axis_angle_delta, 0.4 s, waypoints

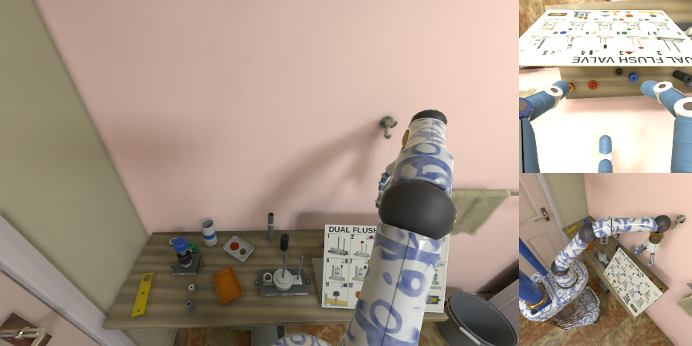R 506 -291 352, -1 0 -100, 54 84 0, 97, tips 0 -57 147, 49 28 147, -49 28 147. Base. Camera 29 149 776, 83 -1 -55, -2 -100 0

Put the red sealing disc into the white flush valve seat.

position: 0.7 -2.1 -0.3; rotation: -0.72 -0.70 0.03 0.4; gripper: 9.7; thumb: 0.0 0.0 0.0; index: 0.0 0.0 0.0; middle: 0.0 0.0 0.0
base: 0.0 0.0 0.0
